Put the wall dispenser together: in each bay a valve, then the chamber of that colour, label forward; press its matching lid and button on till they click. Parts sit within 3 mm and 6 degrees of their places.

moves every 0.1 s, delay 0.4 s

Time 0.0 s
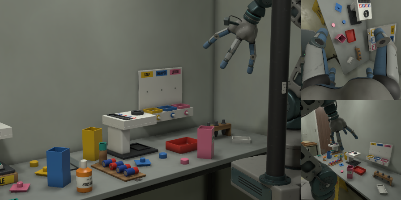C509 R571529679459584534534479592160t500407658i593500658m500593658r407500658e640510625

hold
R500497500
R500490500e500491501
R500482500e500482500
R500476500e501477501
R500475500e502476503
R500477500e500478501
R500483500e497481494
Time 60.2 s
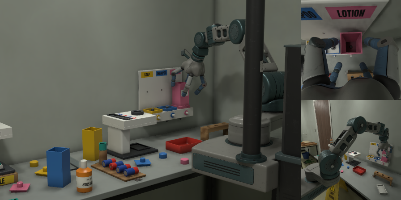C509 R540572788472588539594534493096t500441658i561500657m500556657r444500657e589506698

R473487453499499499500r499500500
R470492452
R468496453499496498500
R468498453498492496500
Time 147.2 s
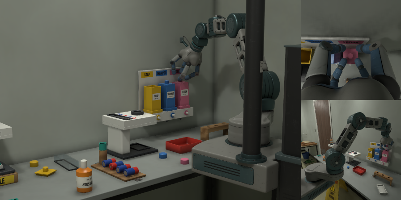C509 R535558796462580547591542502038t500469656i530500656m500527655r473500656e586500699

R501495498i503500501
R502488494
R502480488
R495477476t500498500i502500500m500503500r497500500
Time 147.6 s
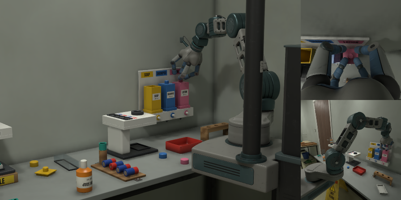C509 R535558796462580547591542502040t500469657i529500656m500527656r473500656e586500698

R483480463
R473486455500499500500e501487467
R467492453e500489470
R466498455499498499500
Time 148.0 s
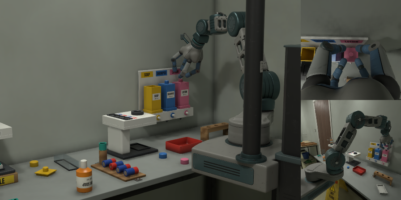C509 R536553793462580547591542502044t500468657i532500657m500531657r469500657e586499696

R463502456499495499500
R462505456499494499500
R463507457499493498500
R461509458498493498500
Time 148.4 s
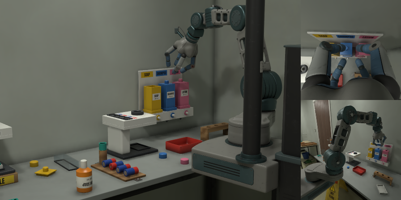C509 R526547776461579547590542503049t500466657i533500657m500534658r466500658e587493683

R460511459498493499500
R461513459499492499500
R461514460499492499500
R460515461499493499500
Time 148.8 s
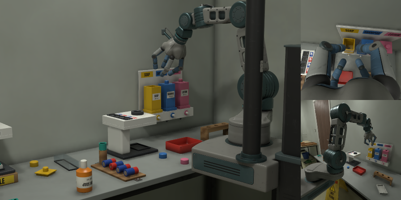C509 R511548757459580543591541510049t500466657i533500657m500534658r466500658e585490674

R460517462499493499500
R460517462499492499500
R460518462499492499500
R460518463500492500500
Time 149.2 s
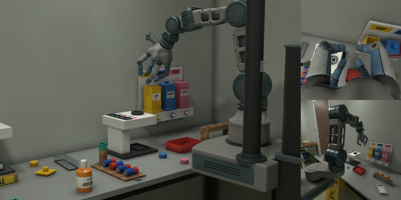C509 R494553739456582537590540519049t500466657i533500657m500534658r466500658e580490672

R460519463500493500500
R460519463499493500500e472507500
R460519463499492500500
R461519464500492500500
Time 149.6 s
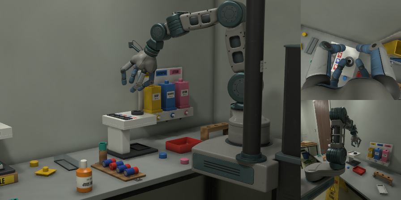C509 R477561722454583531588538528049t500466657i533500657m500534658r466500658e571490672

R460520464500492500500
R459520464500493501500
R461520465499493501500
R461520464499492501500
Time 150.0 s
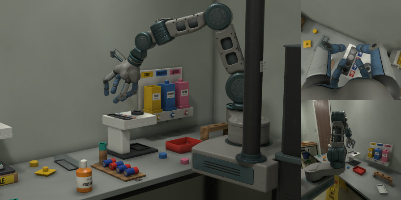C509 R462568708451583526585538536049t500466657i533500657m500534658r466500658e558493671

R460520463500492501500
R460519463500493501500
R461520463500494501500
R462520462500495501500e464520485
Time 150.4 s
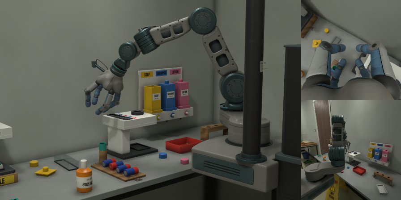C509 R443578691448583520580539546049t500466657i533500657m500534658r466500658e543496669

R463520462500496501500
R464521461
R464522461
R467524462
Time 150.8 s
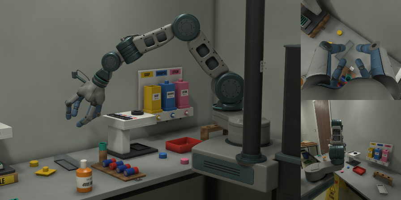C509 R427586675446583514575539554049t500466657i533500657m500534658r466500658e527502664

R472526466
R480525474
R487520483
R494513491
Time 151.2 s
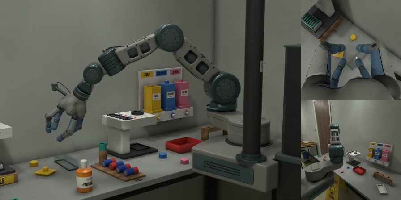C509 R411595658446583512573539556049t500466657i533500657m500534658r466500658e512511655

R498507496
R499503498500499500500
R500501499
hold
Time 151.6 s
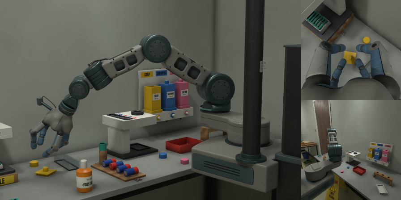C509 R402606646446583512573539557049t500466657i533500657m500534658r466500658e501519647

hold
R499504501
R497509501
R497517501
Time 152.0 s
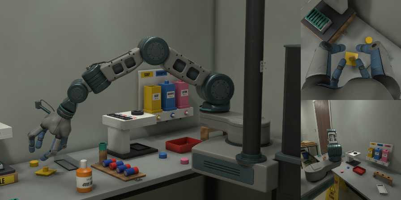C509 R401608645445583512572539557049t500466657i533500657m500534658r466500658e500521646

R499522501500499501500
R501522501
R502517500t500505500i496500500m500495500r505500500
R502511499
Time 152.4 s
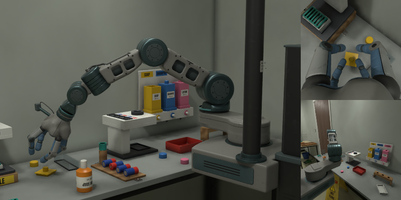C509 R400610645445583512572539557049t500466657i533500657m500534658r466500658e499522646

R501506500t500505500m500495500r505500500
Rt500505500i496500500m500495500r505500500
Rt500505500i496500500m500495500r505500500
R500501500t500505500i496500500m500495500r505500500
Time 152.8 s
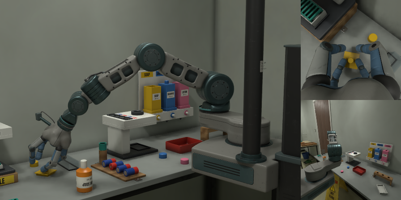C509 R401619645445583511571540558044t500469657i532500657m500532658r468500658e497526646

Rt500505500i496500500m500498500r502500500
Rt500505500i496500501m500501500r499500500
Rt500505500i496500501
Rt500505500i496500500
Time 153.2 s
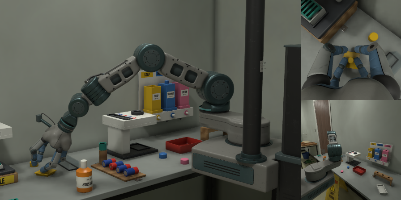C509 R401620645445583511571540558032t500475657i527500657m500526658r474500658e496526646

Rt500505500i494500500
Rt500505500i494500500
Rt500505500i495500500
Rt500505500i494500500
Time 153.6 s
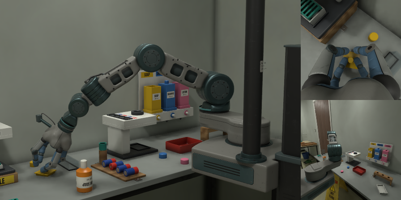C509 R401620645445583511571540558026t500481658i523500658m500526658r474500658e496526646

Rt500505500i494500500
Rt500505500i494500500
Rt500505500i494500500
Ri493500499
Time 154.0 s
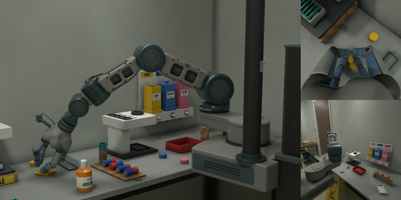C509 R401620645445583511571540558020t500487658i517500658m500526657r474500657e496527646

Rt500503498i495500497m500498499r503500499
Rt500504497i493500496m500495498r505500498
hold
R500499500t500505497i492500496m500494498r505500498
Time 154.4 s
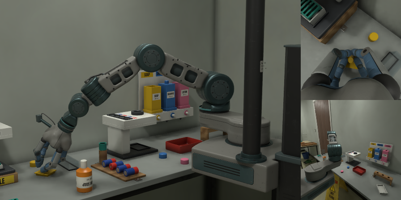C509 R401620645445583511571540558016t500491659i513500659m500526657r474500657e496527646

R499496500500500499500t500505498i493500497m500495499
R499490501t500504498
R498477504
R500466511i494500497
R508460522500501500500i494500496e519480515
R516461532500502500500e524479520
